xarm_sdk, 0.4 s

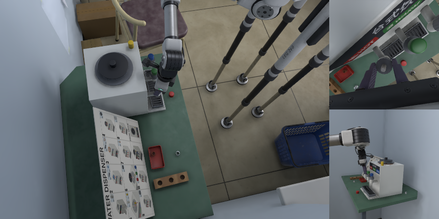R 717 136 174, 20 -5 -98, -51 -86 -6, 37. Base. Camera 868 558 1121, -15 -32 -94, -95 30 5
arm.set_servo_cartesian([716.8, 135.6, 173.8, -176.4, -11.0, -31.3])
arm.set_gripper_position(284)
base.move(0.0, 0.0, 0.0)

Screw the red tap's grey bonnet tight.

arm.set_servo_cartesian([716.8, 136.1, 173.5, -168.2, -2.7, -83.7])
arm.set_gripper_position(213)
base.move(-0.1, -0.1, 0.0)
